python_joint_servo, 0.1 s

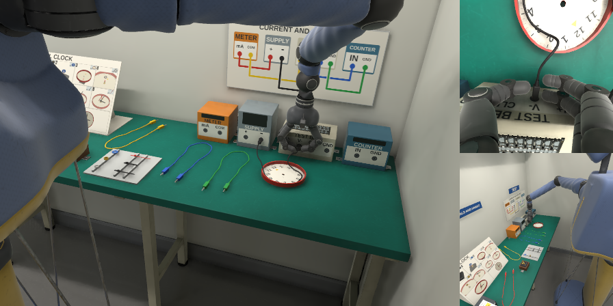R joints 92 64 -120 85 -60 2 25, 732 -639 41, 4 0 -100, 5 100 0, 19, tips 0 -22 159, 15 20 160, -15 20 160. Torso joints 802. Base. Camera -487 -603 660, 87 15 -47, 19 -98 4
arm.servo_j([1.613, 1.117, -2.093, 1.490, -1.054, 0.034, 0.434])
arm.gripper.move(0.019)
arm.move_thumb(0.000, -0.022, 0.159)
arm.move_index(0.015, 0.020, 0.160)
arm.move_middle(-0.015, 0.020, 0.160)
torso.move(0.802)
base.move(0.000, 0.000, 0.000)

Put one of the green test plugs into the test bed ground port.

arm.servo_j([1.626, 1.131, -2.088, 1.510, -1.071, 0.029, 0.437])
arm.gripper.move(0.025)
arm.move_thumb(0.000, -0.025, 0.159)
arm.move_index(0.015, 0.024, 0.160)
arm.move_middle(-0.015, 0.023, 0.160)
